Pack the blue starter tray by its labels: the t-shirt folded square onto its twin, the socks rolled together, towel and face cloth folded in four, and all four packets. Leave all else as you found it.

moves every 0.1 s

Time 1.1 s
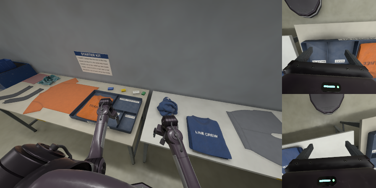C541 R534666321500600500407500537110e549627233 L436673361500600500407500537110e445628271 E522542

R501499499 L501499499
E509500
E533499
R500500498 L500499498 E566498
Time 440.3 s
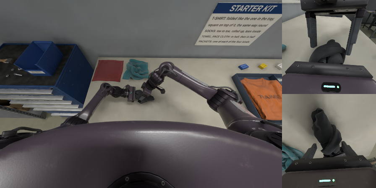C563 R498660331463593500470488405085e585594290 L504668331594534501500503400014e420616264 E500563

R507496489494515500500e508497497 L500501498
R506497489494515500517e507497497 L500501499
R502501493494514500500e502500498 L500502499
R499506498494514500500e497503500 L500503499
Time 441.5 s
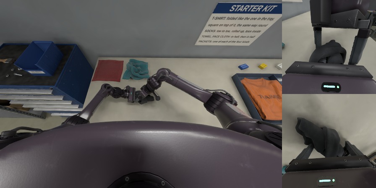C563 R496670330463593499436474428110e582598288 L503670331594534501500503400014e421616265 E500563

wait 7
R500499499
R499499500
hold
R499498500
R499498500
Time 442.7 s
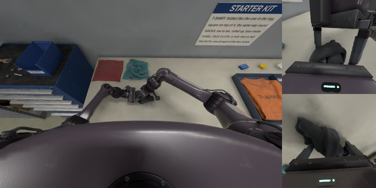C563 R496670330463593499436474428109e582598289 L503670331594534501500503400014e421616265 E500563

hold
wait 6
R501499499
R502498499
R503497499
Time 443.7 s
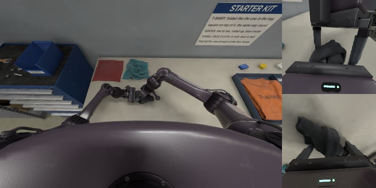C563 R496670330463593499436474428110e582598289 L503670331594534501500502400014e421616265 E500563

R503496499
R502496499
R501497499
hold
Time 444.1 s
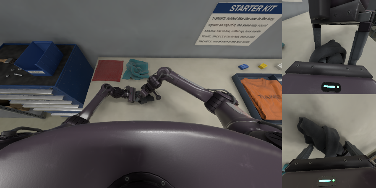C563 R496668330463593499436474428110e583597289 L504670331594534501500503400014e421616265 E500563

hold
R500499499
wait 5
R499499499
hold
R499499499
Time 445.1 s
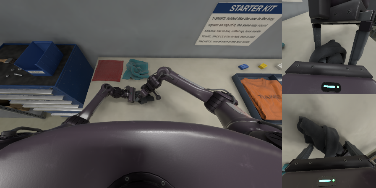C563 R496668330463593499436474428110e583597289 L503670331594534501500503400014e421616265 E500563

hold
hold
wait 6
R499499499
hold
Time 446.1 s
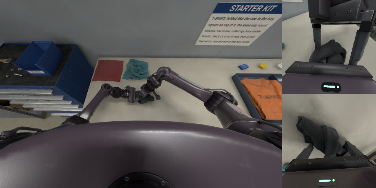C563 R496668330463593499436474428110e582597289 L503670331594534501500503400014e421616265 E500563

R499499499
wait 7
R500499499
hold
R499499499
hold
R499499499
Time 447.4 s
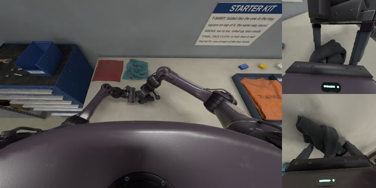C563 R495668331463593499436474428109e582597289 L503670331594534501500503400014e421616265 E500563

R499499499
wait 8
R500499500
R500499501
R500499502
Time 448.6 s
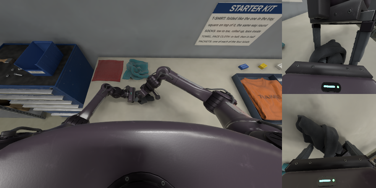C563 R495668331463593499436474428110e582597289 L503670331594534501500503400014e421616266 E500563

R500499503
R500499504
hold
R500499502
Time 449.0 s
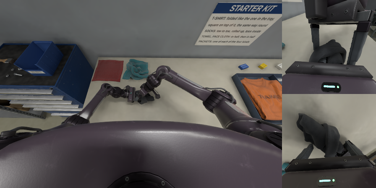C563 R495668332463593499436474428110e581597290 L503670331594534501500503400014e421616266 E500563

hold
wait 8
R500499501
hold
R500499502
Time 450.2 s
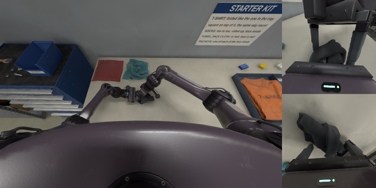C563 R495668332463593499436474428110e581597290 L503670331594534501500503400014e421616266 E500563

R500499503
hold
hold
R500498501
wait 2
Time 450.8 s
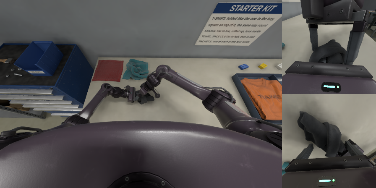C563 R495668333463593499436474428110e581597291 L503670331594534501500503400014e421616266 E500563

hold
R500499500
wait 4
R500499501
hold
R500499501
R500499501
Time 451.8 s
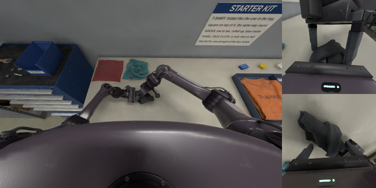C563 R495668334463593499436474428110e581597291 L503670331594534501500503400014e421616266 E500563

R500498501
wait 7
R500499500
R500499501
hold
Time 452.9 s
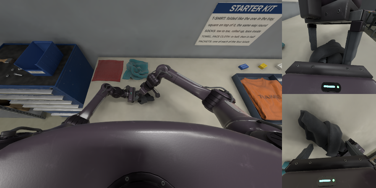C563 R495668334463593499436474428110e580596291 L503670331594534501500503400013e421616266 E500563

R500499501
R500499501
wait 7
L500500498
R500499501 L499499498
L497499497
R500500501 L496498497
